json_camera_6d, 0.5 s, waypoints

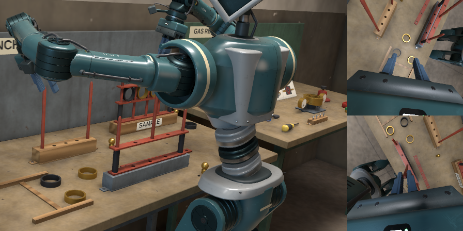R -39 -192 1559, -34 93 14, -53 -31 79, 11. L -377 -83 1424, 22 79 58, 88 10 -47, 44. Base. Camera 700, 12 -95 -29
{"right": {"position": [-0.039, -0.192, 1.559], "rotation": [-0.777, -0.190, -0.600, -0.532, -0.313, 0.787], "gripper": 0.011}, "left": {"position": [-0.377, -0.083, 1.424], "rotation": [0.424, -0.609, 0.670, 0.879, 0.101, -0.466], "gripper": 0.044}, "base": [0.000, 0.000, 0.000]}

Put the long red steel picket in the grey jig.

{"right": {"position": [-0.048, -0.117, 1.585], "rotation": [-0.774, -0.199, -0.601, -0.532, -0.310, 0.788], "gripper": 0.000}, "left": {"position": [-0.377, -0.083, 1.424], "rotation": [0.425, -0.609, 0.670, 0.879, 0.101, -0.466], "gripper": 0.044}, "base": [0.000, 0.000, 0.000]}
